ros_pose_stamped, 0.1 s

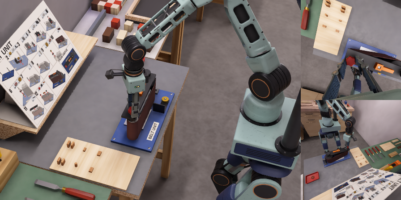R 479 106 164, 0 0 -100, 57 -82 0, 36. Base. Camera 96 1234 1400, 19 -68 -71, -95 -30 3
pose: {position: {x: 0.4787, y: 0.1064, z: 0.1643}, orientation: {x: -0.954, y: -0.299, z: 0.000, w: 0.001}}
gripper: {position: 0.0362}
base: {forward: 0.0000, left: 0.0000, turn_left: 0.000}

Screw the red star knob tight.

pose: {position: {x: 0.4788, y: 0.1061, z: 0.1643}, orientation: {x: -0.954, y: -0.299, z: 0.001, w: -0.001}}
gripper: {position: 0.0206}
base: {forward: -0.0001, left: 0.0000, turn_left: 0.000}
